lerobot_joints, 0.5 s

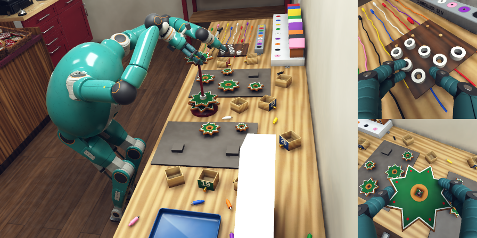R joints 118 58 -38 101 -106 96 -54, 602 -97 267, 62 26 -74, 45 -89 6, 80, tips 0 -49 145, 12 44 146, -12 52 147. L joints 97 82 -65 99 -135 99 -5, 612 486 46, 33 69 -64, 78 -58 -22, 40, tips 0 29 146, 12 -28 147, -12 -28 146. Torso joints 348. Base. Camera 920 -1399 866, -27 79 -56, 96 23 -14
{"right_j1.pos": 117.8, "right_j2.pos": 58.4, "right_j3.pos": -38.3, "right_j4.pos": 100.8, "right_j5.pos": -105.7, "right_j6.pos": 96.3, "right_j7.pos": -54.1, "right_grip.pos": 63, "right_thumb_x.pos": 0.0, "right_thumb_y.pos": -49.1, "right_thumb_z.pos": 145.3, "right_index_x.pos": 11.5, "right_index_y.pos": 43.6, "right_index_z.pos": 146.4, "right_middle_x.pos": -11.5, "right_middle_y.pos": 52.4, "right_middle_z.pos": 146.6, "left_j1.pos": 97.1, "left_j2.pos": 82.0, "left_j3.pos": -65.2, "left_j4.pos": 98.9, "left_j5.pos": -135.3, "left_j6.pos": 99.0, "left_j7.pos": -4.7, "left_grip.pos": 32, "left_thumb_x.pos": 0.0, "left_thumb_y.pos": 29.1, "left_thumb_z.pos": 145.8, "left_index_x.pos": 11.5, "left_index_y.pos": -27.6, "left_index_z.pos": 146.6, "left_middle_x.pos": -11.5, "left_middle_y.pos": -28.3, "left_middle_z.pos": 146.3, "t1.pos": 348.1, "forward.pos": 0.0, "left.pos": 0.0, "turn_left.pos": 0.0}

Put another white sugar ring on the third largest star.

{"right_j1.pos": 115.8, "right_j2.pos": 58.8, "right_j3.pos": -38.6, "right_j4.pos": 102.6, "right_j5.pos": -106.4, "right_j6.pos": 95.1, "right_j7.pos": -53.1, "right_grip.pos": 52, "right_thumb_x.pos": 0.0, "right_thumb_y.pos": -44.0, "right_thumb_z.pos": 145.3, "right_index_x.pos": 11.5, "right_index_y.pos": 44.6, "right_index_z.pos": 146.4, "right_middle_x.pos": -11.5, "right_middle_y.pos": 44.0, "right_middle_z.pos": 146.5, "left_j1.pos": 95.5, "left_j2.pos": 81.4, "left_j3.pos": -65.8, "left_j4.pos": 98.7, "left_j5.pos": -136.3, "left_j6.pos": 97.7, "left_j7.pos": -3.4, "left_grip.pos": 32, "left_thumb_x.pos": 0.0, "left_thumb_y.pos": 29.7, "left_thumb_z.pos": 145.0, "left_index_x.pos": 11.5, "left_index_y.pos": -28.3, "left_index_z.pos": 146.5, "left_middle_x.pos": -11.5, "left_middle_y.pos": -28.4, "left_middle_z.pos": 146.2, "t1.pos": 348.1, "forward.pos": -0.1, "left.pos": -0.2, "turn_left.pos": 0.0}
